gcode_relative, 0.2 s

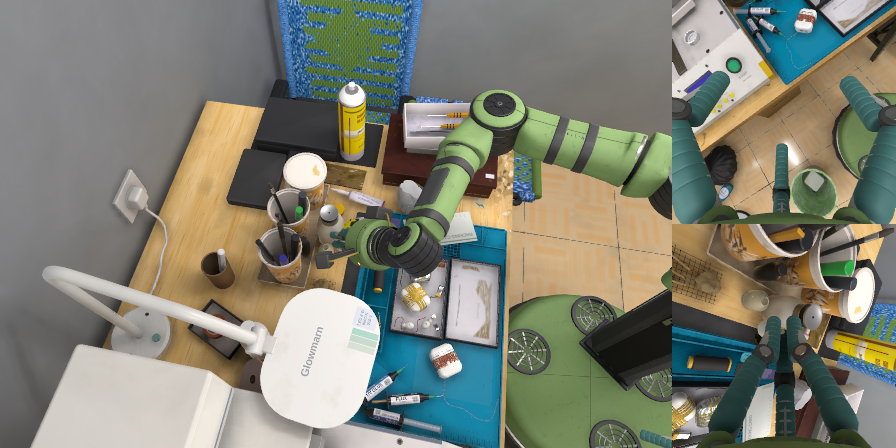R 495 -538 141, 15 -66 -73, 25 -69 68, 8. L 417 11 220, 28 -72 -63, -88 -45 13, 102. Camera 712 -207 949, -25 -39 -88, -81 59 -3

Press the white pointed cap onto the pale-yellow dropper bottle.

T1 G91 G1 X4.1 Y-14.4 Z-6.2 A-2.2 B-2.8 C-4.2 S7.3
